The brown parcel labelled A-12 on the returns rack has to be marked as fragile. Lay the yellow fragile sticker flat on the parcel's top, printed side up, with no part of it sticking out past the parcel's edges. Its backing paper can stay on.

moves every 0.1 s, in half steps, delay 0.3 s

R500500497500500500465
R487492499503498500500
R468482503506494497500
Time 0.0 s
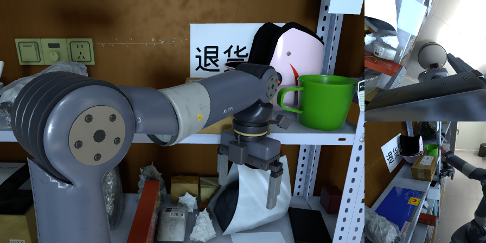C519 R536589377499600499567500426110e475527318

R445472504511488494500
R425464505514484494500
R414456505515482492500
R413454507515482492500
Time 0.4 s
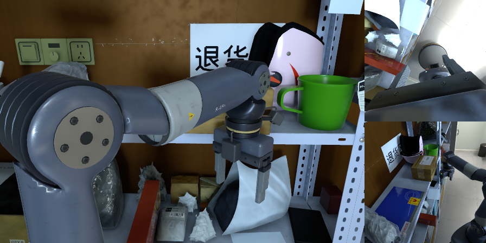C519 R531586378501600502570501428084e473527316

R413456507517484494500
R413456507517482494500
R413454507517482494500
R414454508517482494488
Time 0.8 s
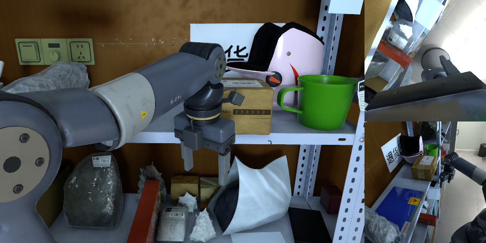C519 R510576380507598516580504440075e460527299

R414456508517482494500
R414454508517482494500
R416456510517482494500
R416456515518480492500
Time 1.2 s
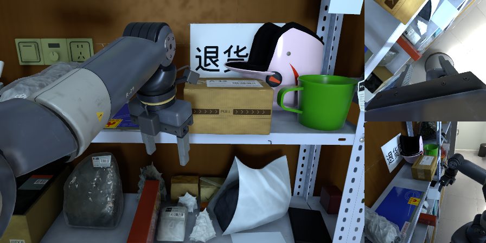C519 R490566382510595529587506452063e460530286

R422458521521478492500
R430464523522476490500
R436470531519478491500
R434470543517480494500
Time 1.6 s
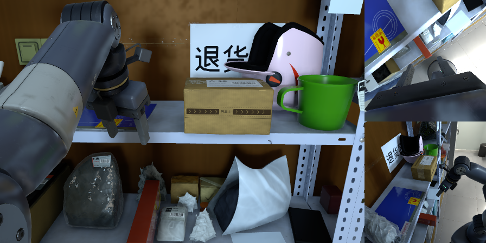C519 R472556385510589544594505467063e469532279

R443478562514484494500
R457488580513486495500
R473498583511488497500
R491504573511490497500
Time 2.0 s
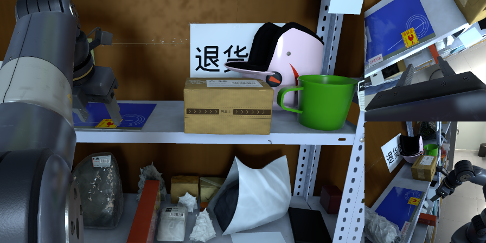C519 R458550394509582556598502481063e476531285

R503506554508492497500
R505504539506494497500
R504502522
hold
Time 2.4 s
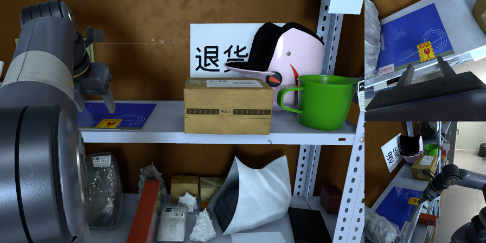C519 R454551410506578563599500489063e472528295

R503500500501500501500
hold
hold
R505506507
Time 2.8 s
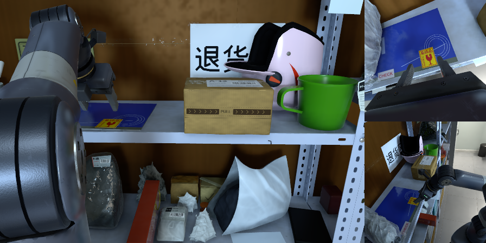C519 R454551413506577564600500490063e471528297

R508518521
R512530535
R513536542
R513534533
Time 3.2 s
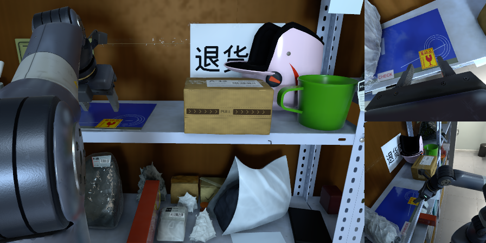C519 R455553416506577564600500490063e471527298

R508532521
R505526510
R503520503
R501512499
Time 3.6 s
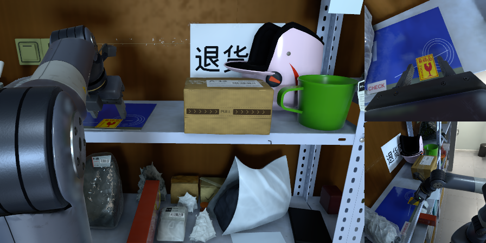C519 R457561423506577564600500491063e469527303

R501514499500500500488
hold
R501516499
hold
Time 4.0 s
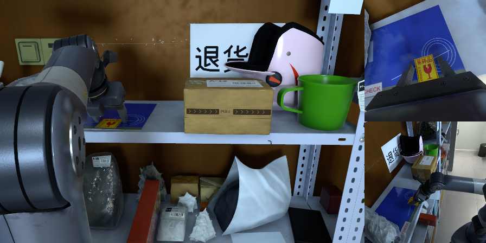C519 R458562424506575565600500491062e469527302

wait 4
R500504500
R500494500
R501478501
R503464497
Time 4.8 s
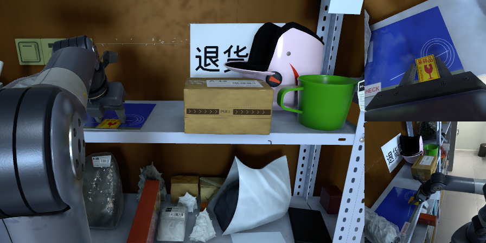C519 R458562423506575566600500491052e469527302

R503466497
R501472499
R501484499
hold
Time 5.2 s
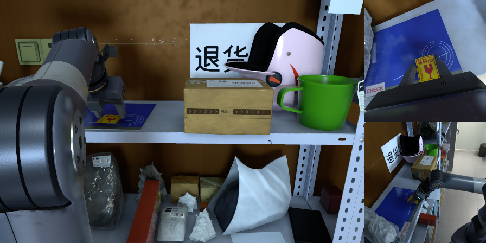C519 R458557423506576564600500490052e469527303

hold
hold
R501498499
R504488498
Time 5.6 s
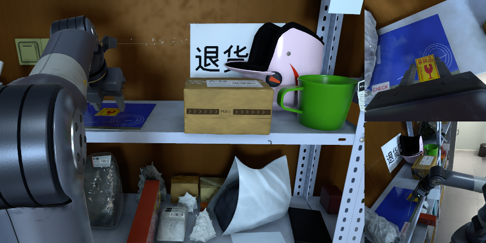C519 R458555424506576564600500491052e469527304

R511470497
R528452496
R551438492
R568436491500498500500
R575438489
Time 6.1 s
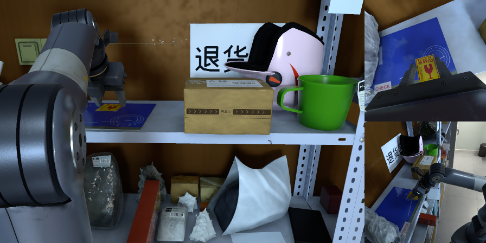C519 R460548423506576564600500491052e469527305

R580446489
R587456487499500499500
R591470489
R596480490500498500500
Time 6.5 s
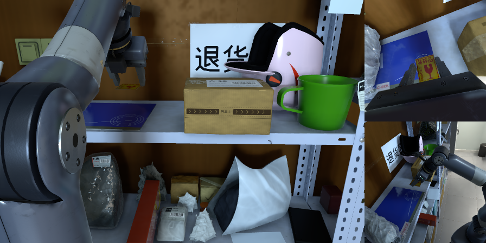C519 R476535421505576564600500492052e467526307

R596492487
R596504487
R589508489
R576510491500500497500
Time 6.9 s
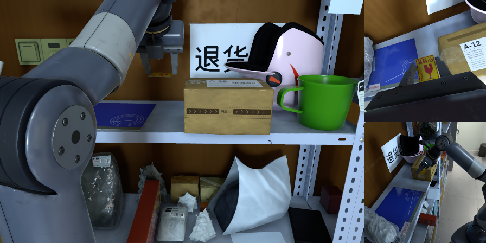C519 R497531419504577564600501493052e468526312

R556510492
R539506492
R525504496500500500500
hold
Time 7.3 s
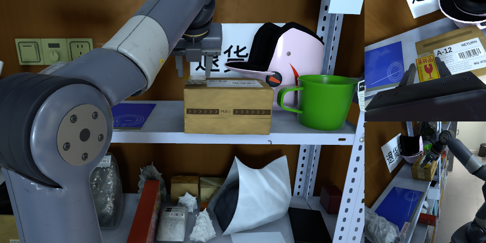C519 R513533417504577564600500494052e471527316

hold
R500498497
hold
hold
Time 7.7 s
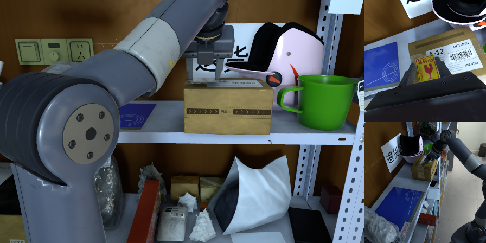C519 R516533417504577564600500494052e472527317

hold
R500498497
R501498496
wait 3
R501502499
